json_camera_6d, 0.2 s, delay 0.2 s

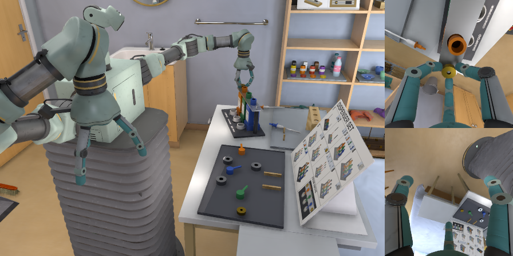R -189 59 668, 2 88 47, 30 -45 84, 142, tips 0 -82 147, 71 41 147, -71 41 147. L 263 -231 1652, 3 88 47, -64 38 -67, 31, tips 0 23 146, 21 -11 147, -20 -11 146. Base. Camera 1537, -2 -88 -47
{"right": {"position": [-0.189, 0.059, 0.668], "rotation": [-0.954, -0.123, 0.272, 0.298, -0.454, 0.840], "gripper": 0.142, "thumb": [0.000, -0.082, 0.147], "index": [0.071, 0.041, 0.147], "middle": [-0.071, 0.041, 0.147]}, "left": {"position": [0.263, -0.231, 1.652], "rotation": [0.767, 0.285, -0.575, -0.642, 0.377, -0.668], "gripper": 0.031, "thumb": [0.000, 0.023, 0.146], "index": [0.021, -0.011, 0.147], "middle": [-0.020, -0.011, 0.146]}, "base": [0.000, 0.000, 0.000]}

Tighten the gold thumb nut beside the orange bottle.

{"right": {"position": [-0.189, 0.059, 0.668], "rotation": [-0.954, -0.122, 0.273, 0.298, -0.455, 0.839], "gripper": 0.142, "thumb": [0.000, -0.082, 0.147], "index": [0.071, 0.041, 0.147], "middle": [-0.071, 0.041, 0.147]}, "left": {"position": [0.263, -0.238, 1.649], "rotation": [0.969, 0.097, -0.227, -0.246, 0.462, -0.852], "gripper": 0.033, "thumb": [0.000, 0.024, 0.146], "index": [0.021, -0.012, 0.147], "middle": [-0.021, -0.011, 0.146]}, "base": [0.000, 0.000, 0.000]}
